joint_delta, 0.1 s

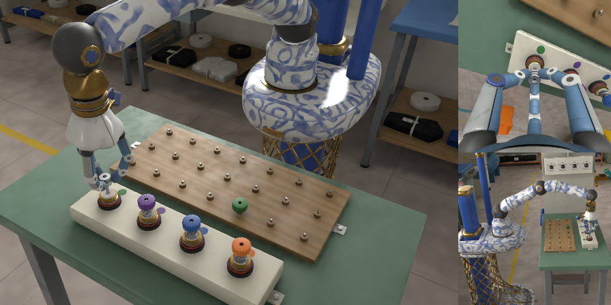R joints 2 55 -17 50 14 77 -96, 668 -102 981, 0 -1 -100, 15 99 -1, 16, tips 0 -16 146, 14 8 146, -14 8 146. Torso joints 543. Base. Camera 1065 374 1498, -69 -38 -62, -50 87 2

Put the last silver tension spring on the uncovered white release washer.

R499499500509500492499485t500505498i493497497m506497497 B500500500
